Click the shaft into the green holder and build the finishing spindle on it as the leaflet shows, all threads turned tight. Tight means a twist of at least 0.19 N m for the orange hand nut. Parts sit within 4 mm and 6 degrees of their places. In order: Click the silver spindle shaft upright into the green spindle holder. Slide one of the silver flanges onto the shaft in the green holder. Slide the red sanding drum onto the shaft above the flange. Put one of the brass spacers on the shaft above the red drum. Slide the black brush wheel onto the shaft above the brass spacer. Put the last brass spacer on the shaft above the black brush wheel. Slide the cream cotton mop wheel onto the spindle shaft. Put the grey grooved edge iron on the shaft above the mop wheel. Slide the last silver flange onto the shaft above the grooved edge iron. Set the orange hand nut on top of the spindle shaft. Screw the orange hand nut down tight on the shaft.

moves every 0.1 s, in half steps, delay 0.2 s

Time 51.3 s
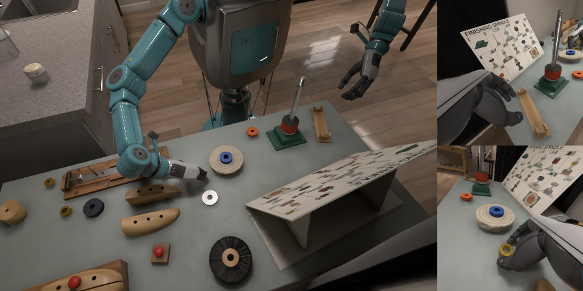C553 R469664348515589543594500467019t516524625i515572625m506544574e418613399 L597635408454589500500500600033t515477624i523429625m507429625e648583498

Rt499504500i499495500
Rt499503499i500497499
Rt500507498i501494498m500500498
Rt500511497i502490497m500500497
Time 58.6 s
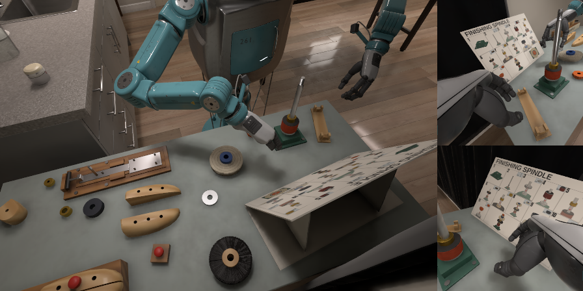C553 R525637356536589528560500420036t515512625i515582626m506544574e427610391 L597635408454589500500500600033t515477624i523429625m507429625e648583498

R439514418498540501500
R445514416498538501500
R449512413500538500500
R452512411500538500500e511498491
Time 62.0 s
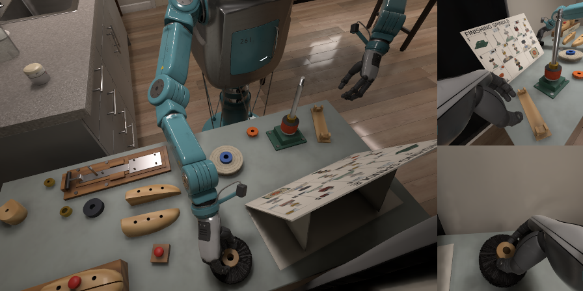C553 R495656283543589485467500406022t515520624i515572625m506544571e455610381 L597635408454589500500500600033t515477624i523429625m507429625e648583498

R490424543499490498500m500500497e427488510
R485412559500486500500t501506499i501493499m500500497
R485412569500484500500t501508499i501492499
R485412572502482499500t501509498i501491498m500501497
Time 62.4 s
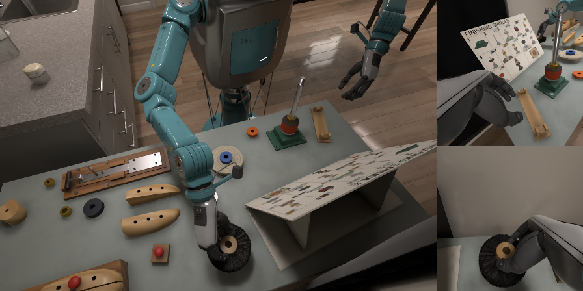C553 R494643289543589486471499404023t515520625i515572626m507544568e446609382 L597635408454589500500500600033t515477624i523429625m507429625e648583498

R486412574503482500500t501510498i501490498
R490412576503480500500t501511498i501489498m500501498
R498416580502480499500m500500498
R508420582502480499500
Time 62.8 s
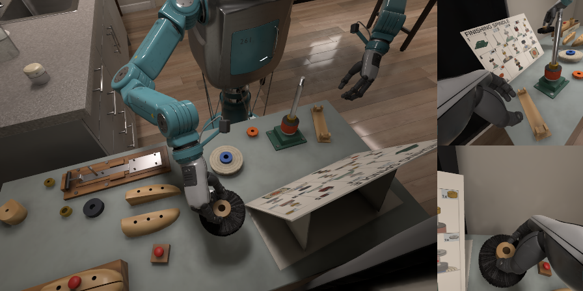C553 R491624305544589492483499401023t515520624i515572626m507545564e430604387 L597635408454589500500500600033t515477624i523429625m507429625e648583498

R516424583502480499500m500500499e467466513
R527430585502480499500
R538436589500478500500
R550446588500478500500
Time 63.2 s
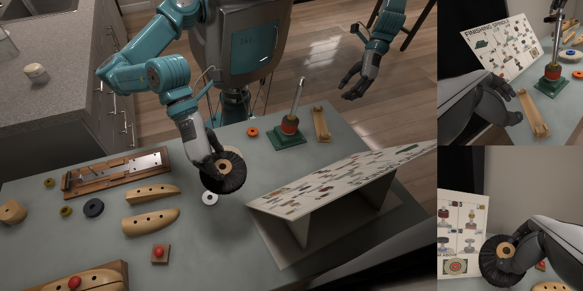C553 R493608322546589498497499400023t515520624i515572626m507545563e421597390 L597635408454589500500500600033t515477624i523429625m507429625e648583498

R559454586503480500500
R567462584503480500500
R575468581502480499500
R579476580502482499500
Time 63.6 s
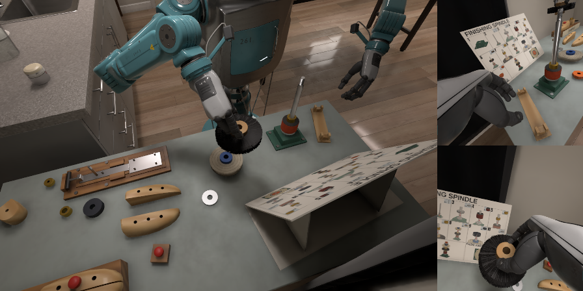C553 R504598341545589505512499401023t515520624i515572626m507545563e421594389 L597635408454589500500500600033t515477624i523429625m507429625e648583498

R582482578500482500500
R584484577500482500500
R584484577502482499500e572490470
R582484578502482499500
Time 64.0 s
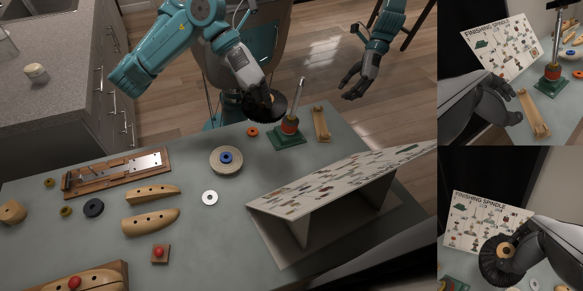C553 R521593358544589511525499403023t515520624i515572626m507545563e433594383 L597635408454589500500500600033t515477624i523429625m507429625e648583498

R581484576500484500500
R578484572500484500500
R572486564500484500500
R552490548500488500500
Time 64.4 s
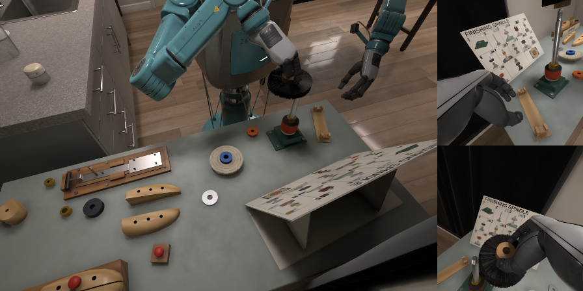C553 R539590375542589516536499407023t515520624i515572626m507545563e450592377 L597635408454589500500500600033t515477624i523429625m507429625e648583498

R532492531
R514496515502498499500
hold
hold
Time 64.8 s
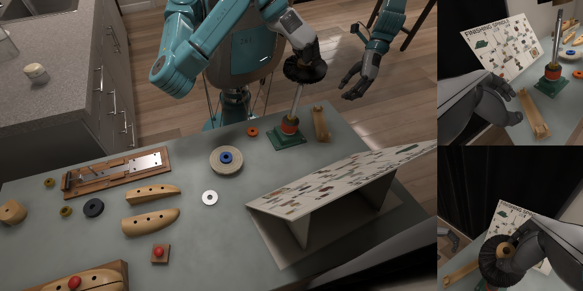C553 R548588384541589519543499410023t516520624i515572626m507545563e463589375 L597635408454589500500500600033t515477624i523429625m507429625e648583498

hold
R502508499
R503520498
R500530497
R499536498
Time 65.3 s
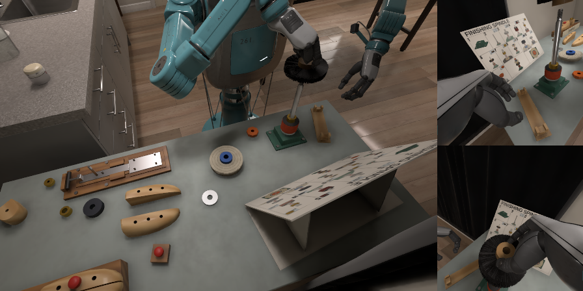C553 R549588384541589520543500410023t516520624i515572626m507545563e463590375 L597635408454589500500500600033t515477624i523429625m507429625e648583498

R500538500
R500544500
R500558500
R500576500
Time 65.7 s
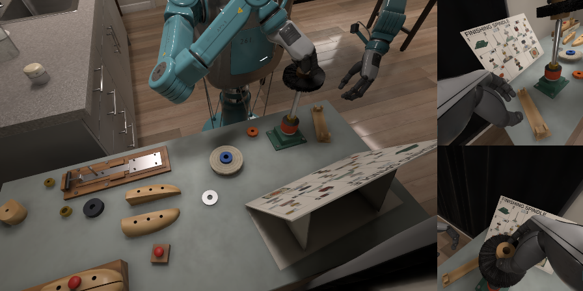C553 R549596384541589520543500410023t516520624i515572626m507545563e461595376 L597635408454589500500500600033t515477624i523429625m507429625e648583498

R500588500e469548516
R500592500e467546520
R500584500
R500570500
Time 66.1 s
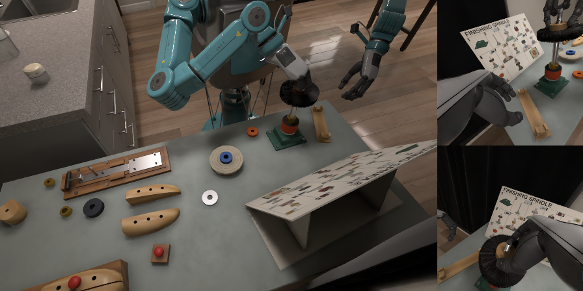C553 R549611384541589520543500410023t516520624i515572626m507545563e456604378 L597635408454589500500500600033t515477624i523429625m507429625e648583498

R500550500
R499532498t500508499i501492499
R498516501t500503500i500497500
R500506500t500499500i500501500
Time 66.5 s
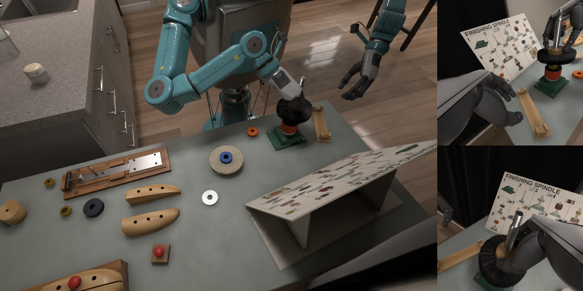C553 R549626384541589520543500410023t516520624i515572626m507545563e452612382 L597635408454589500500500600033t515477624i523429625m507429625e648583498

R500502500t500499500i500501500
Rt500498500i500502500
Rt500498500i500502500
Rt500494500i500507500m500500502
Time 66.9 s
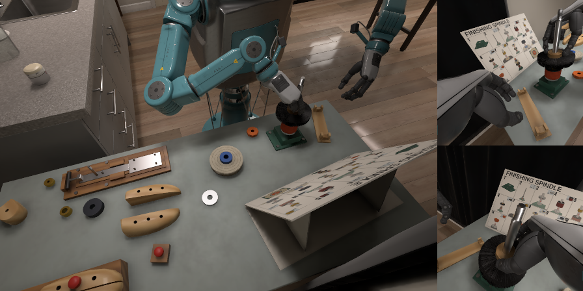C553 R549628384541589519543500410026t516518625i515574626m507545563e451613383 L597635408454589500500500600033t515477624i523429625m507429625e648583498

Rt500491499i501510499m500499506
Rt500491499i501509499m500498507
Rt499496500i500504500m500499507
R495496496t500501500i500499500m500500506
R484490492t500503500
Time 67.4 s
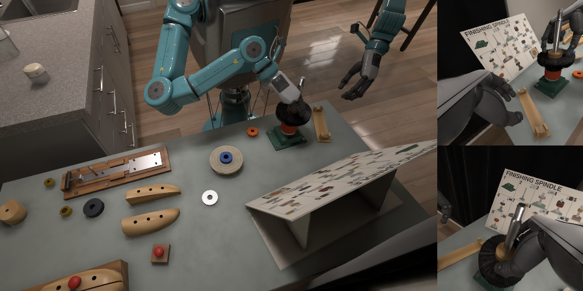C553 R549628384541589520543500410038t515510624i515583625m507544568e451613383 L597635408454589500500500600033t515477624i523429625m507429625e648583498

R464480482t500507500i500495500
R440472468500504500500i500495500
R421476453500510500500i500495500
R412492441500518500500t500503500
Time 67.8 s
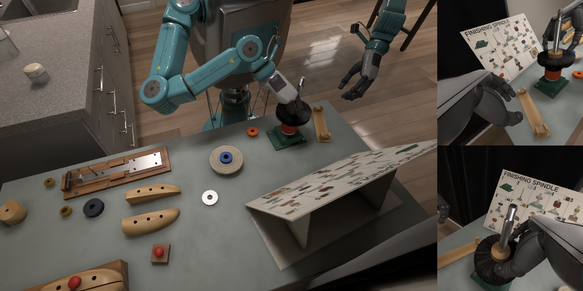C553 R545626382541589519543500410035t515512624i515581625m507543574e447611383 L597635408454589500500500600033t515477624i523429625m507429625e648583498

R410504435500522500500i500496500e410468531
R410510433500526500500t500501500i500499500e417466536
R412514431500528500500t500502500i500498500e425468540
R410514433500528500500t500501500i500501500
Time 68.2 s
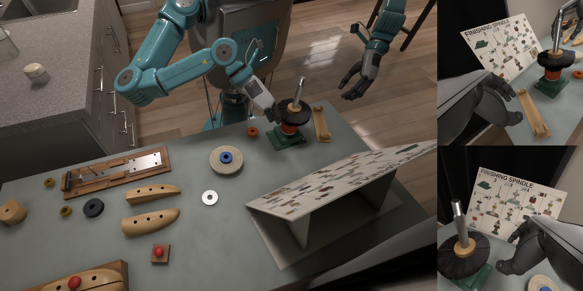C553 R527624370544589514532500405028t515517624i515576625m507543574e428605388 L597635408454589500500500600033t515477624i523429625m507429625e648583498

R410516435498526501500
R408514437498526501500
R407516441501528502500
R405516445500530500500
